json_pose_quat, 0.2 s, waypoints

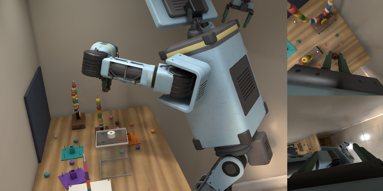R 31 -380 483, 35 0 -94, -77 -57 -28, 110. L 553 77 206, 26 -4 -97, -16 -99 0, 20. Base. Camera -442 1252 765, 51 -78 -37, -85 -52 -6
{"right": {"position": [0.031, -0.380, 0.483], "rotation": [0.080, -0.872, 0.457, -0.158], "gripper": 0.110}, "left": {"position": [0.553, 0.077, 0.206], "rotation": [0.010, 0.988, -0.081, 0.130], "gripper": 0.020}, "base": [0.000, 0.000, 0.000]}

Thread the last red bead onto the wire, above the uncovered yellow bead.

{"left": {"position": [0.546, 0.111, 0.240], "rotation": [0.009, 0.989, -0.072, 0.130], "gripper": 0.000}}
